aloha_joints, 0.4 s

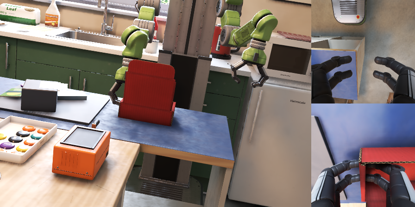R joints -3 5 33 60 147 103 59, 585 -171 16, 20 1 -98, -3 100 0, 4, tips 18 -11 130, 18 10 130, -18 9 130, -18 -11 130. L joints 17 -37 71 82 67 -148 -44, 398 267 132, 7 -9 -99, 1 100 -8, 47, tips 18 31 131, 18 -32 130, -18 -32 130, -18 31 130. Torso joints 812. Base. Camera 1889 55 452, -95 -8 -29, -13 98 14
[0.295, -0.650, 1.239, 1.426, 1.167, -2.592, -0.767, 0.38, 0.018, 0.031, 0.131, 0.018, -0.032, 0.130, -0.018, -0.032, 0.130, -0.018, 0.031, 0.130, -0.054, 0.089, 0.570, 1.040, 2.573, 1.804, 1.033, 0.03, 0.018, -0.011, 0.130, 0.018, 0.010, 0.130, -0.018, 0.009, 0.130, -0.018, -0.011, 0.130, 0.812, 0.000, 0.000, 0.000]

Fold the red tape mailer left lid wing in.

[0.294, -0.649, 1.239, 1.424, 1.168, -2.592, -0.766, 0.38, 0.018, 0.031, 0.131, 0.018, -0.032, 0.130, -0.018, -0.032, 0.130, -0.018, 0.031, 0.131, -0.057, 0.090, 0.563, 1.042, 2.574, 1.788, 1.060, 0.07, 0.018, -0.013, 0.130, 0.018, 0.012, 0.130, -0.018, 0.012, 0.130, -0.018, -0.014, 0.130, 0.812, 0.000, 0.000, 0.000]
